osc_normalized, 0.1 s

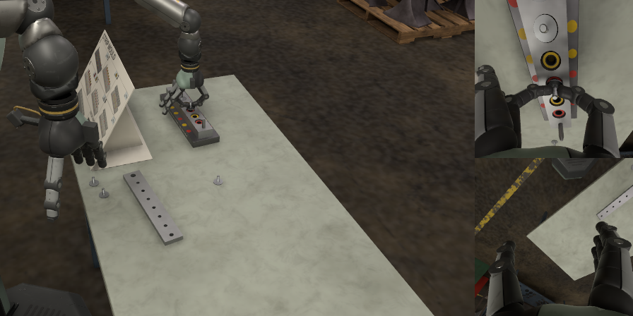R 487 -273 417, 0 0 -100, 0 100 0, 126, tips 0 -75 145, 23 74 147, 0 74 147, -23 74 147. L 468 578 65, 0 0 -100, 91 42 0, 4, tips 0 13 129, 23 -94 136, 0 -8 131, -23 -90 139. Base. Camera 864 -901 1008, -12 79 -60, 98 19 6

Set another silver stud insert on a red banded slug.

[0.000, 0.000, 0.000, 0.000, 0.000, 0.000, -1.00, 0.000, 0.000, 0.000, 0.000, 0.000, 0.000, 0.000, 0.000, 0.000, 0.000, 0.000, 0.000, -0.004, 0.002, -0.017, 0.000, 0.000, 0.000, 1.00, 0.000, 0.000, 0.000, 0.000, 0.000, 0.000, 0.000, 0.000, 0.000, 0.000, 0.000, 0.000, 0.000, 0.000, 0.000]
